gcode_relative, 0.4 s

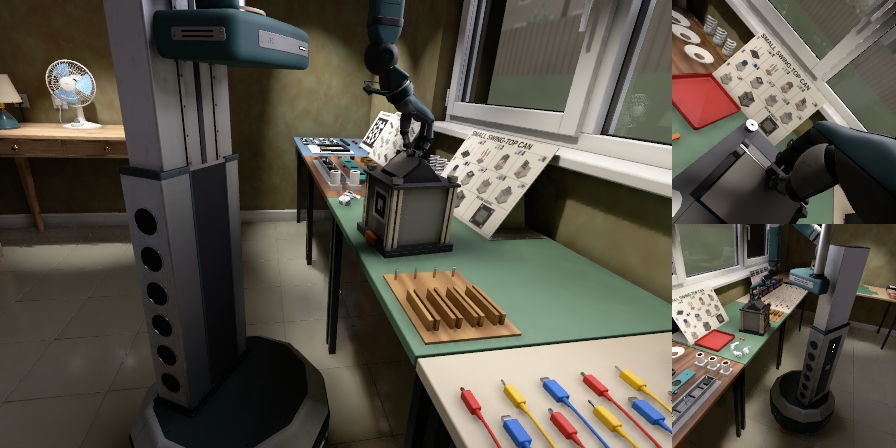R 403 244 951, 3 -4 -100, 79 61 0, 3, tips 15 36 124, 23 54 125, 6 54 125. Base. Camera 524 -667 1095, -31 88 -36, 94 35 5

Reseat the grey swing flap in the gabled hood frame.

G91 G1 X0.0 Y-0.1 Z14.6 A0.0 B0.0 C0.0 S0.0
